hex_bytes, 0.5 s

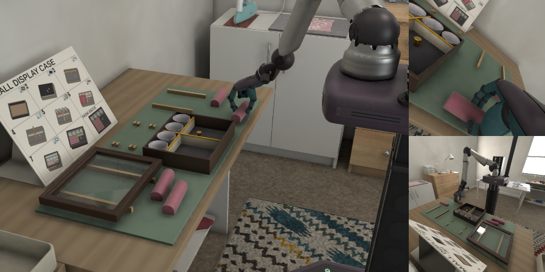R 133 753 1547, -7 100 3, -93 -7 36, 28, tips 15 25 124, 23 68 125, 6 68 125, -10 40 58, -22 41 53. Base. Camera 1599, 0 49 87, 100 0 0

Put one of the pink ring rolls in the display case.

A328575D57FC83A7EEDBB8008008008008008008008008008068227E97FB80A7EA800800800
